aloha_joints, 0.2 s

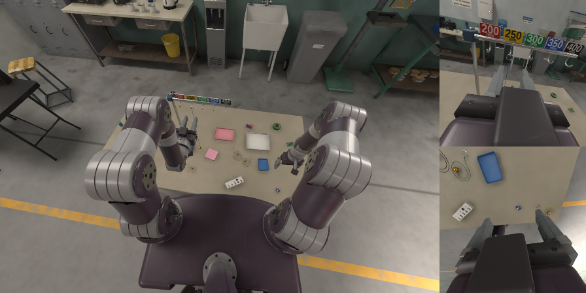R joints 24 40 42 85 0 12 -24, 389 -333 980, 0 0 -100, 0 -100 0, 94. L joints 1 17 67 105 -8 -98 -1, 488 168 1217, 99 -11 1, -11 -99 0, 36. Torso joints 930. Base. Camera 11 3 1790, 51 3 -86, 6 -100 0
[0.022, 0.293, 1.161, 1.827, -0.136, -1.717, -0.016, 0.39, 0.413, 0.703, 0.731, 1.490, 0.004, 0.218, -0.418, 1.00, 0.930, 0.000, 0.000, 0.000]

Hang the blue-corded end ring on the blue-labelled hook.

[0.027, 0.314, 1.149, 1.829, -0.141, -1.729, -0.018, 0.39, 0.413, 0.715, 0.732, 1.481, 0.004, 0.214, -0.417, 1.00, 0.933, 0.000, 0.000, 0.000]
